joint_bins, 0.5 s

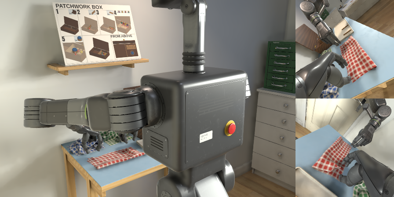R joints 74 31 -87 70 113 -57 -65, 524 -91 59, 0 4 -100, -1 100 4, 34, tips 15 22 124, 24 71 126, 6 71 125, -10 41 66, -22 39 59. L joints 83 30 -103 65 130 -53 -73, 536 106 57, 0 -3 -100, 0 100 -3, 34, tips 15 -22 124, 23 -71 126, 6 -71 125, -10 -40 66, -22 -39 60. Torso joints 319. Base. Camera -540 554 604, 79 -56 -26, -59 -81 -2

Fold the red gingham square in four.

128 128 128 129 128 128 129 89 128 128 128 128 128 128 128 128 128 128 128 128 128 128 128 129 128 128 129 128 128 128 91 128 128 128 128 128 128 128 128 128 128 128 128 128 128 128 129 128 128 128
